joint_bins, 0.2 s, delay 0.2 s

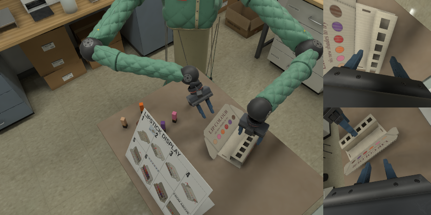R joints 79 26 -91 107 -129 56 57, 774 142 951, 44 47 -77, 59 -79 -14, 36. L joints 64 45 -61 89 69 -98 7, 873 332 931, 2 3 -100, 52 86 4, 78. Torso joints 698. Base. Camera 1461 97 1931, -58 -15 -80, -14 99 -8

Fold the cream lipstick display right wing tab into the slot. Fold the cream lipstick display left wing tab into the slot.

124 130 135 124 136 125 143 83 134 136 119 156 113 117 145 181 128 128 128 128
